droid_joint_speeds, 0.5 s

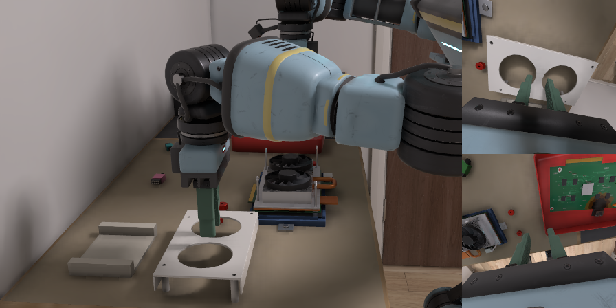R joints 132 42 -87 116 -79 95 -98, 448 -167 132, 0 0 -100, -12 -99 0, 33. L joints 118 44 -81 80 86 -96 29, 601 306 63, 0 0 -100, 11 99 0, 26. Torso joints 327. Base. Camera 537 1070 409, 4 -95 -31, -100 -3 -4

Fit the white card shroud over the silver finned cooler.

[0.00, 0.00, 0.00, 0.00, 0.00, 0.00, 0.00, 0.70, -0.06, 0.00, -0.01, 0.00, -0.03, 0.06, -0.01, 0.76, 0.000, 0.000, 0.000, 0.000]
